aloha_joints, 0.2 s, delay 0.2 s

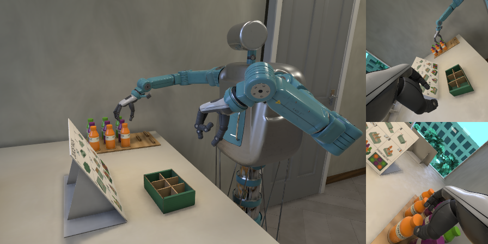R joints 72 75 -74 93 72 -42 17, 546 -440 1023, 11 1 -99, 99 10 11, 52, tips 15 14 124, 21 80 125, 4 81 125. L joints 39 71 -6 98 111 -86 -40, 431 377 1170, 10 -17 -98, -49 85 -20, 17, tips 15 -24 124, 15 -70 125, 6 -43 74. Torso joints 371. Base. Camera 738 991 1408, -34 -90 -27, -94 35 2
[0.684, 1.232, -0.098, 1.704, 1.932, -1.500, -0.706, 0.18, 0.015, -0.024, 0.124, 0.015, -0.070, 0.125, 0.006, -0.043, 0.074, 1.262, 1.302, -1.300, 1.615, 1.263, -0.736, 0.300, 0.54, 0.015, 0.014, 0.124, 0.021, 0.080, 0.125, 0.004, 0.081, 0.125, 0.371, 0.000, 0.000, 0.000]

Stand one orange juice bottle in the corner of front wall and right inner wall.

[0.684, 1.232, -0.097, 1.704, 1.932, -1.500, -0.706, 0.18, 0.015, -0.024, 0.124, 0.015, -0.070, 0.125, 0.006, -0.044, 0.074, 1.223, 1.286, -1.312, 1.593, 1.239, -0.687, 0.309, 0.42, 0.015, 0.020, 0.124, 0.021, 0.075, 0.125, 0.004, 0.076, 0.125, 0.371, 0.000, 0.000, 0.000]
